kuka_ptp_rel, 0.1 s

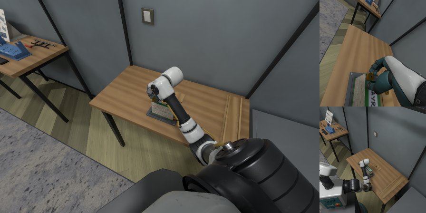R joints 17 22 116 24 -92 4, 493 -315 138, -1 -1 -100, 99 11 -1, 28, tips 16 25 125, 24 68 125, 6 69 125, -10 39 61, -21 39 55. Torso joints 360. Base. Head -34 49. Camera 75 -58 660, 52 -36 -77, -56 -83 1

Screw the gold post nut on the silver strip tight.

PTP_REL {A1 1.86, A2 2.88, A3 -3.11, A4 9.85, A5 -0.29, A6 -10.24}
GRIP(27.7)
SET_thumb({thumb_x -1.1, thumb_y -0.3, thumb_z 0.1})
SET_little({little_x -0.1, little_y 0.0, little_z 0.9})
